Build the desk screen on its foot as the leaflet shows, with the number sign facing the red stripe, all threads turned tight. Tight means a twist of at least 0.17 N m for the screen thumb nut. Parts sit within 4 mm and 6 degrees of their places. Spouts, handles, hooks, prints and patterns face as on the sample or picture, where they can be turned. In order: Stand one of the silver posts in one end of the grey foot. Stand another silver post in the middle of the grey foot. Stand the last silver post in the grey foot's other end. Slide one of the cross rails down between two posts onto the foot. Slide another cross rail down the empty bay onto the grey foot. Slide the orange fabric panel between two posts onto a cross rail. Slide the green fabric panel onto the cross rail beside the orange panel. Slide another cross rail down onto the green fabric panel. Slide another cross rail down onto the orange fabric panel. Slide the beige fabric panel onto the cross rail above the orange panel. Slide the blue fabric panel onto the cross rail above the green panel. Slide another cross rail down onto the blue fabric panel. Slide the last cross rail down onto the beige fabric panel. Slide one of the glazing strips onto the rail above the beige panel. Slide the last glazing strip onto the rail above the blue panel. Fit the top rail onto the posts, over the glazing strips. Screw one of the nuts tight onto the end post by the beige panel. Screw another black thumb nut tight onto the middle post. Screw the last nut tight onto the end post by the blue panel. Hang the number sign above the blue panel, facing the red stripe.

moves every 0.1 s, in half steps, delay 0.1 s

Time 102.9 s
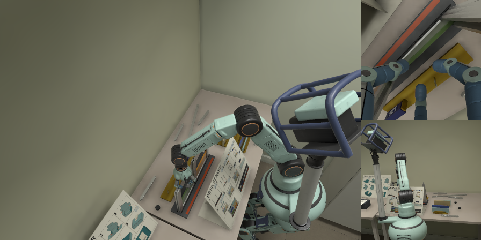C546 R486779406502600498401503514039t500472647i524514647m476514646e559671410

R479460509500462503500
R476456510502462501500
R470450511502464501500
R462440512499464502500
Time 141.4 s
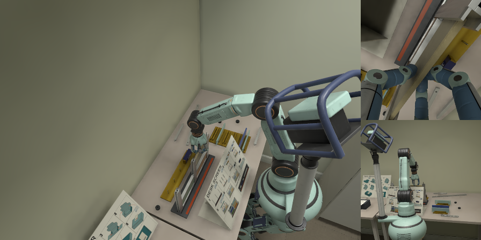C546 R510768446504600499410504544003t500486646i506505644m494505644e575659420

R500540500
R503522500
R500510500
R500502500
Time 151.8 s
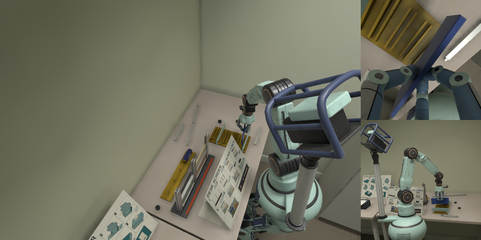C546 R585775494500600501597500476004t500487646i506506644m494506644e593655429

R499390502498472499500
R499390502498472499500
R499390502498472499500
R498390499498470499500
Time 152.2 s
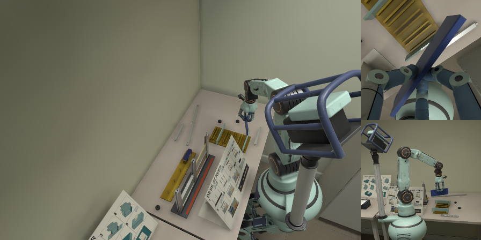C546 R585750494500600501600500498004t500487646i506506644m494506644e596653415

R495394497498468499500
R487402491498466499500
R479416485497464500500
R471432482497464500500
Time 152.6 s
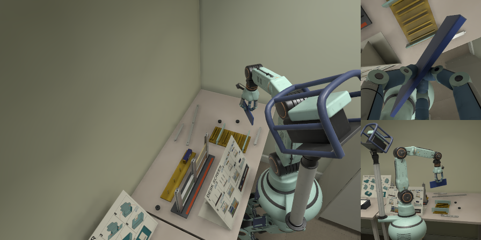C546 R582729491501600500597499524004t500487646i506506644m494506644e598652408

R466446478498464499500
R463456473498464499500
R460464469497462500500
R457474467497462500500
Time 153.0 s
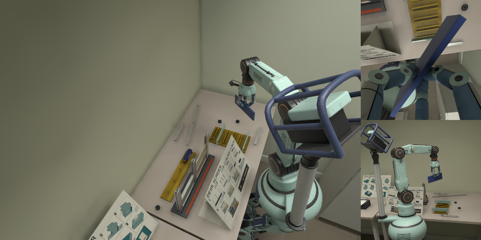C546 R575719485502600499587499549004t500487646i506506644m494506644e599652404

R454478467497464500500
R454484465497464500500
R451490465497462500500
R449494461497462500500
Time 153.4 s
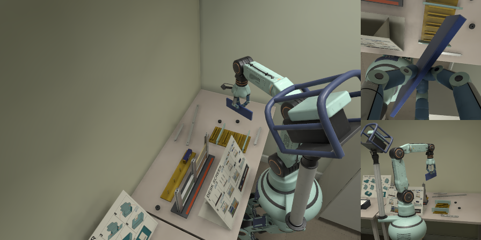C546 R564715478503600499570499572004t500487646i506506644m494506644e602652402

R449496461497464500500
R449496461499464502500
R447498460499462502500
R447498460496464502500i487489490m513489490
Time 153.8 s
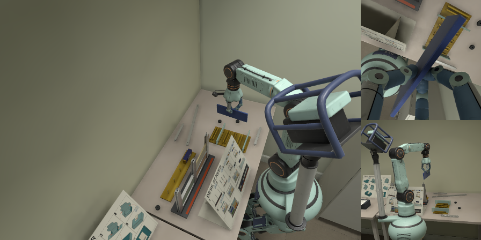C546 R553714469503600499547499588004t500487646i506506644m494506644e604651402

R447498460496464502500
R447500460497464500500
R450500457497464500500
R448500456496464502500
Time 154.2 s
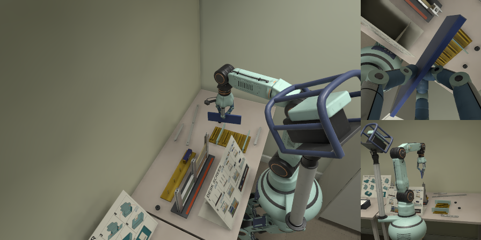C546 R543714461504600498524501597004t500487646i506506644m494506644e605651404

R447502454496462502500
R446504452497464500500
R446502449497464500500
R446504449496464502500
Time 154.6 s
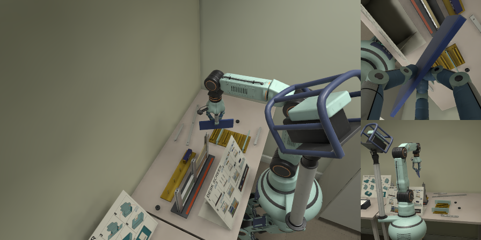C546 R531715451504600498496503600004t500487646i506506644m494506644e603651408

R444506448496462502500
R443506442496462502500
R444508440496464502500
R442510437496464502500
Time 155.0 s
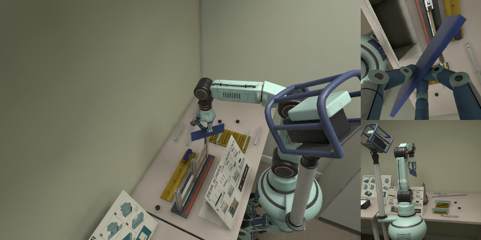C546 R518716437505600497465505594004t500487646i506506644m494506644e596652412

R440512433497464500500
R441516428497462500500
R440518423496462502500
R440520423496464502500
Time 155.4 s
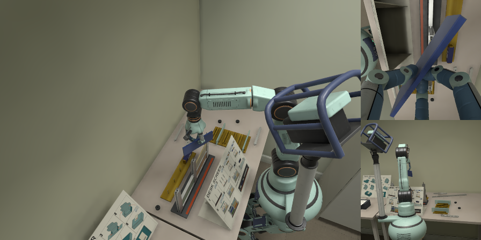C546 R506719424505600497443506582004t500487646i506506644m494506644e589654413

R443526425496464502500
R447536433496464502500
R456546444496464502500
R469560458496464502500
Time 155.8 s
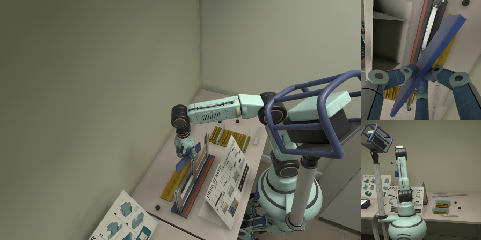C546 R493727407506600496421507560004t500487646i506506644m494506644e575658411

R477572471496466502500
R488562486496476502500
R496548495497484500500
R500526500499492502500
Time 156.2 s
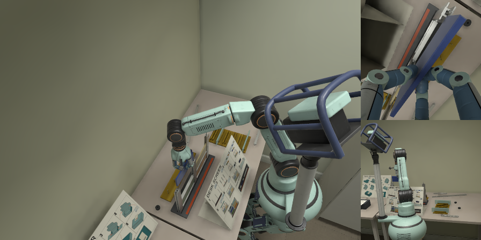C546 R490740403506600495410508544004t500487646i506506644m494506644e570661410

hold
hold
hold
hold
R500504500
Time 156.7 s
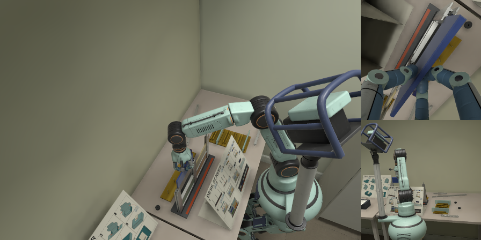C546 R490741403506600495410507543004t500487646i506506644m494506644e570661410

R500508500502500501500
R500510500503500502500
R500512500
R500512500
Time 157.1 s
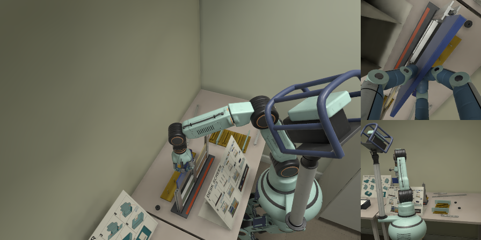C546 R490743403505600496410506543004t500487646i506506644m494506644e570661410

R500510500
R500510500
R500512500i488488490
hold
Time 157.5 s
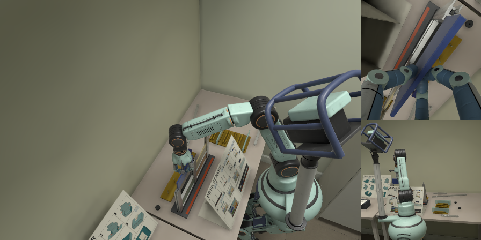C546 R490746403505600497410506543004t500487646i506506644m494506644e570661410

hold
hold
R500516500
R500536500500500503500
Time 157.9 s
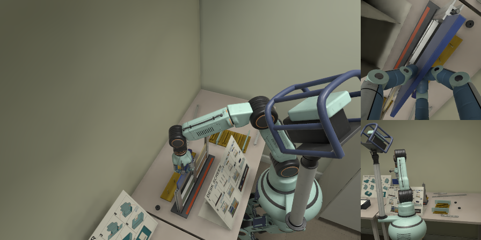C546 R490747403505600497410506543004t500487646i506506644m494506644e569661410

R498554499
R501568498i486490490m513490490
R500580500
R500584500
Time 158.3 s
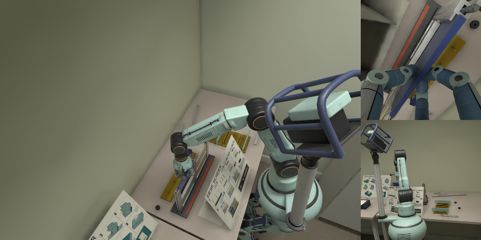C546 R489759403503600497410505543004t500487646i506506644m494506644e567662410

R500574500
R500558500
R500540500
R500522500
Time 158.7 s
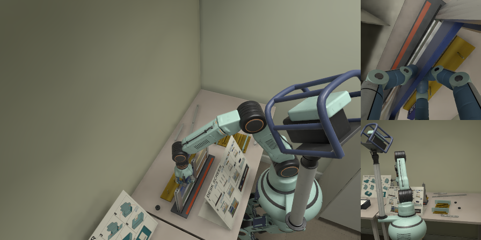C546 R489775403504600497410505543004t500487646i506506644m494506644e560667410

R500510500
hold
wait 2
Rt500508497i493494496m507495496
Rt500500499i499500500m501500500
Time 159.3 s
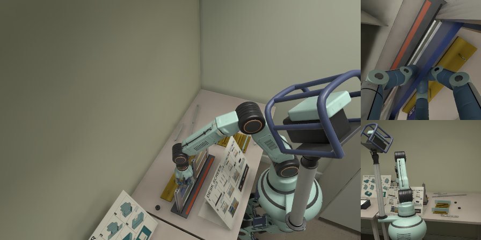C546 R489776403503600497410504543004t500487646i506506644m494506644e559667410

Rt500498500i502501500m498501500
Rt500496500i503502500m496502500
Rt500490500i510505501m490505501
Rt500487500i514506502m487506502
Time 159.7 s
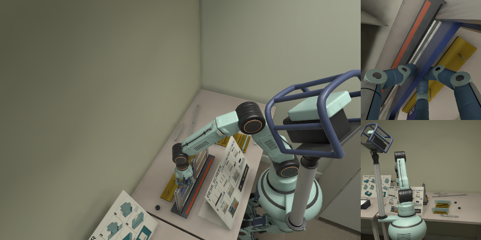C546 R489776403503600497410504543010t500483646i508508644m491508644e559667410

Rt500491500i513505502m488505502
Rm492503501
hold
Ri502501500m498501500
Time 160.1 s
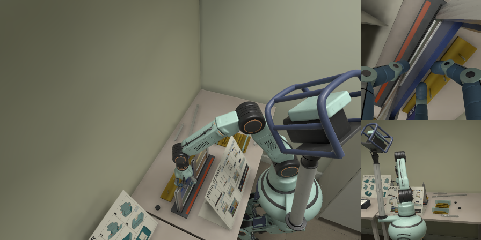C546 R489776403503600497410504543036t500473646i522513646m479513646e559667410

hold
R500498500i501500500
R500488500
R500472500
R500450503m499500500
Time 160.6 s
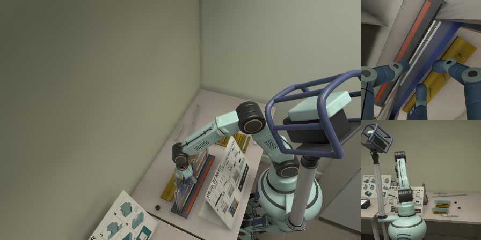C546 R489775403503600497410504543037t500473646i523513646m477514646e561666410

R498422506
R495410524500500503500
R489414546
R483438572502498501500
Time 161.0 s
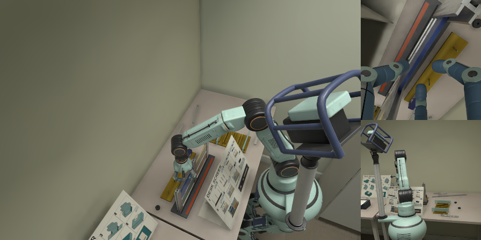C546 R489760405502600497410503543038t500473646i523513646m477514646e566663411

R478474590503498502500
R476502603502498504500
R477520604502496504500
R477530601504496505500
